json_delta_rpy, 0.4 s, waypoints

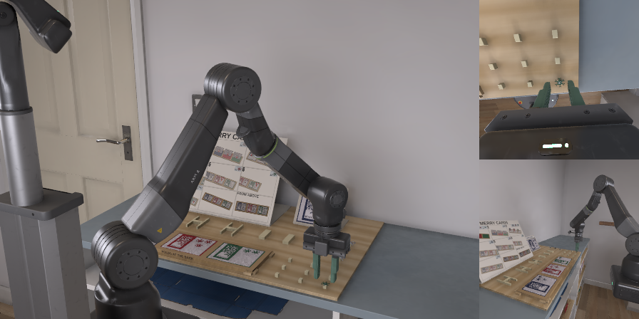R 449 -328 46, 0 0 -100, 0 -100 0, 34. Base. Camera -761 -711 756, 85 44 -30, 46 -89 -2

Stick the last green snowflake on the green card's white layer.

{"arm": {"position": {"x": 0.2, "y": 0.0, "z": -15.0}}, "base": {"forward": 0.0, "left": 0.2, "turn_left": 0.0}}
